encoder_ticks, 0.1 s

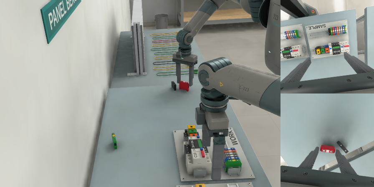R joints 71 98 -112 116 -108 53 -19, 290 -590 46, 0 0 -100, 68 -74 0, 65. L joints 96 56 -100 127 89 -84 60, 483 273 247, 0 0 -100, 17 98 0, 128. Torso joints 855. Base. Camera 766 928 834, -13 -87 -47, -98 18 -6
2856,3166,772,3373,818,2647,1834,65,3142,2688,909,3487,3066,1095,2730,128,855,0,0,2048

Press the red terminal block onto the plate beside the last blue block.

2839,3143,752,3353,801,2609,1851,65,3142,2689,909,3488,3066,1095,2730,128,855,0,0,2048
